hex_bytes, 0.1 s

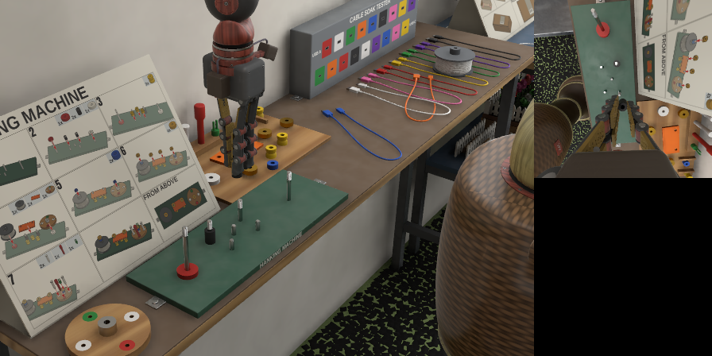R -52 629 1142, 0 100 1, -77 0 63, 15. Base. Camera 761, 0 51 86, 100 0 0

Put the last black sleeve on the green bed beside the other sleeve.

8307E8828809803807FF7800800800
